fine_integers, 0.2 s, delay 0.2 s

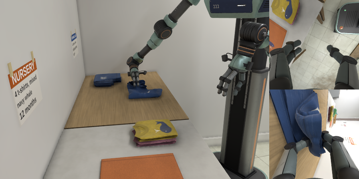R 396 -432 51, 45 78 -43, 22 38 90, 0, tips 0 -6 141, 12 10 146, -12 11 146. L 397 219 194, 26 -14 -96, -97 1 -26, 71, tips 0 45 146, 12 -43 146, -12 -44 147. Base. Camera 1173 711 518, -52 -78 -33, -82 57 -4
39626,-43191,5123,6347,23689,14884,0,0,-637,14130,1151,999,14611,-1152,1054,14601,39728,21893,19386,-21095,21658,-4295,7101,0,4467,14567,1152,-4325,14644,-1151,-4363,14656,0,0,0

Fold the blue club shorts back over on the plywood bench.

39300,-43665,5248,6410,24001,14502,0,0,1253,13054,1152,-935,13603,-1152,-913,13629,39721,21895,19423,-21099,21660,-4308,7149,0,4517,14567,1151,-4361,14645,-1151,-4362,14657,-3,-19,0
